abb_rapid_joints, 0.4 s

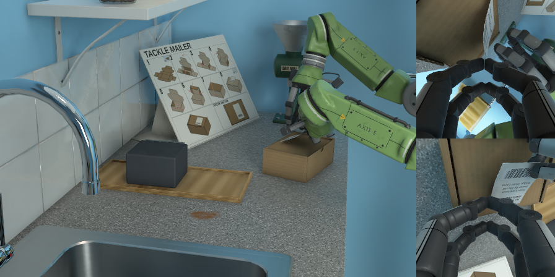R joints 4 -20 74 71 132 160 36, 483 -143 103, 12 34 -93, 13 93 35, 0, tips 19 -3 144, 18 6 147, -18 6 147, -18 -4 146. L joints -12 -50 79 77 82 -90 172, 420 -78 120, 22 -86 -45, 55 -27 79, 0, tips 18 4 146, 18 -7 146, -18 -5 147, -18 5 147. Torso joints 745. Base. Camera 103 1332 532, 38 -88 -30, -92 -40 1
T_ROB_R: MoveAbsJ [4.5,-19.7,73.9,70.7,132.2,159.9,35.6], vmax, fine, tool0;
T_ROB_R: g_MoveTo 0.0;
T_ROB_R: Set_thumb [18.7,-3.3,144.4];
T_ROB_R: Set_index [18.4,6.3,147.4];
T_ROB_R: Set_middle [-18.4,6.1,146.7];
T_ROB_R: Set_ring [-18.4,-4.0,145.8];
T_ROB_L: MoveAbsJ [-11.7,-49.5,78.6,77.3,82.2,-89.9,171.7], vmax, fine, tool0;
T_ROB_L: g_MoveTo 0.0;
T_ROB_L: Set_thumb [18.3,3.6,146.0];
T_ROB_L: Set_index [18.4,-7.2,146.0];
T_ROB_L: Set_middle [-18.4,-5.0,146.7];
T_ROB_L: Set_ring [-18.4,5.1,146.7];
Set_torso [745.4];
Set_base [0.0,0.0,0.0];

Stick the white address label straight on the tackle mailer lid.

T_ROB_R: MoveAbsJ [1.9,-17.1,74.9,67.6,128.5,159.3,36.0], vmax, fine, tool0;
T_ROB_R: Set_thumb [18.7,1.7,142.4];
T_ROB_R: Set_index [18.4,-10.6,139.4];
T_ROB_R: Set_middle [-18.4,-9.9,139.7];
T_ROB_R: Set_ring [-18.4,9.0,139.8];
T_ROB_L: MoveAbsJ [-11.5,-49.3,79.2,73.3,82.8,-88.2,172.9], vmax, fine, tool0;
T_ROB_L: Set_thumb [18.3,-11.5,138.0];
T_ROB_L: Set_index [18.4,14.0,134.8];
T_ROB_L: Set_middle [-18.4,18.1,133.2];
T_ROB_L: Set_ring [-18.4,-18.1,133.2];
Set_base [-0.1,0.0,0.0];
